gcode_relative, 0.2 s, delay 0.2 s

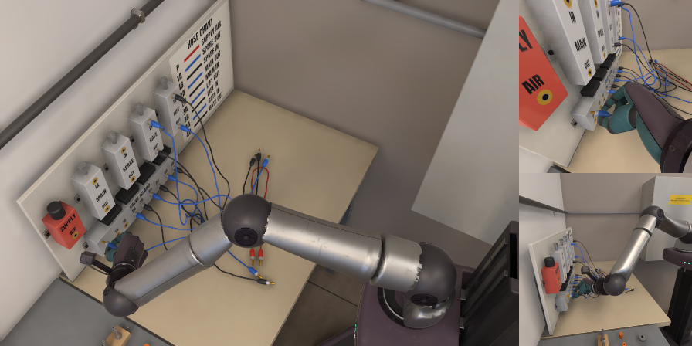R 769 -3 119, 69 -24 -68, -24 -97 9, 1, tips 16 35 125, 16 59 125, 7 44 66, -10 42 58, -22 41 53. Base. Camera 245 507 1280, 16 -57 -80, -96 -27 0

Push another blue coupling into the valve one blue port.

G91 G1 X-2.1 Y-16.8 Z-16.6 A1.5 B0.0 C-0.3 S0.0
M100 (middle) 0.0 1.1 -1.3
